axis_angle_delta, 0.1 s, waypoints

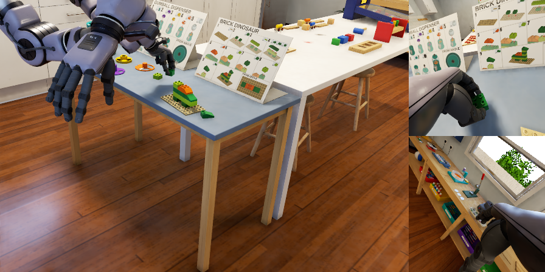R 574 -363 346, -4 -14 -99, 9 -99 13, 96, tips 15 -12 123, 26 105 124, 5 106 125, -16 106 122, -40 102 103. L 236 543 77, 33 5 -94, 13 -99 -1, 26, tips 15 -25 124, 22 -66 125, 5 -66 125, -11 -40 63, -27 -37 57. Base. Camera 1041 -899 677, -34 80 -49, 90 42 6

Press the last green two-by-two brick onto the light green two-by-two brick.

right position: 0.1 -0.1 0.1; rotation: 0.54 -0.47 0.70 0.6; thumb: 0.0 0.0 0.0
left position: 1.3 -1.4 1.5; rotation: -0.01 -0.02 -1.00 5.5; gripper: 1.1; thumb: 0.2 -2.3 -0.7; index: -0.1 1.4 -0.4; middle: 0.0 1.1 -0.4; ring: 0.0 0.0 -0.1; little: 0.0 0.0 -0.1
base: 0.0 0.0 0.0
